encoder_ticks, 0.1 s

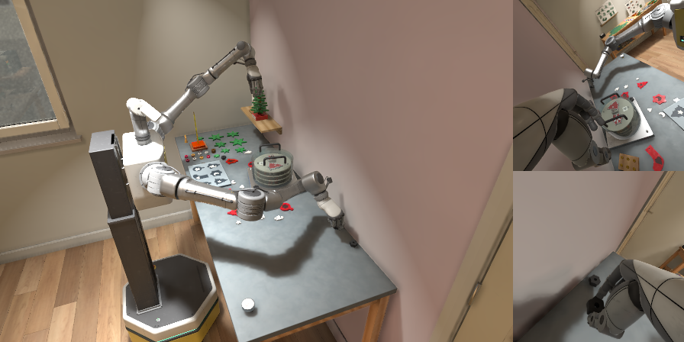R joints 70 58 -78 76 52 -82 121, 791 -469 864, 18 4 -98, 21 -98 0, 11, tips 16 32 134, 17 70 135, 7 48 68, -11 47 60. L joints 104 57 -55 48 124 -108 -54, 686 305 1258, 1 0 -100, -4 100 0, 38, tips 14 -24 134, 25 -78 136, 7 -78 136, -11 -78 131. Torso joints 632. Base. Camera 103 -1409 1845, 27 81 -52, 94 -34 -3
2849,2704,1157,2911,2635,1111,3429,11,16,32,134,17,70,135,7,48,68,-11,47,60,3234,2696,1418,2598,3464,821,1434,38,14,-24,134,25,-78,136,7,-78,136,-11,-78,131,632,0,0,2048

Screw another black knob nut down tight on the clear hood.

2840,2740,1169,3025,2607,1203,3308,0,20,67,119,23,35,119,7,48,68,-11,47,60,3234,2695,1418,2595,3463,821,1433,38,14,-24,134,25,-78,136,7,-77,135,-11,-78,131,632,0,0,2048
